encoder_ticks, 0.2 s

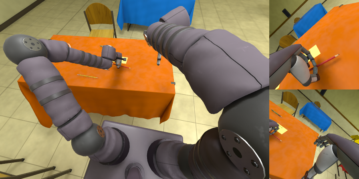R joints -95 30 -69 113 -13 33 37, 532 -27 277, 0 0 -100, 100 0 0, 114, tips 15 -24 137, 21 109 141, 4 109 141, -13 110 136, -28 111 118. L joints 37 33 30 121 -122 25 93, 630 252 28, 0 0 -100, -100 -2 0, 0, tips 17 -31 122, 18 -46 123, 7 -37 69, -9 -35 60, -22 -34 54. Torso joints 417. Camera 39 14 696, 51 10 -86, 19 -98 0
962,2385,1258,3330,1900,2426,2473,114,15,-24,137,21,109,141,4,109,141,-13,110,136,-28,111,118,2464,2428,2390,3419,666,2338,3104,0,17,-31,122,18,-46,123,7,-37,69,-9,-35,60,-22,-34,54,417

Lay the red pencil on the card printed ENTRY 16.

963,2385,1258,3330,1900,2425,2473,114,15,-24,137,21,109,141,4,109,141,-13,110,136,-28,111,118,2463,2428,2390,3419,668,2338,3103,0,17,-39,118,20,-37,117,7,-38,67,-9,-36,58,-23,-35,53,417
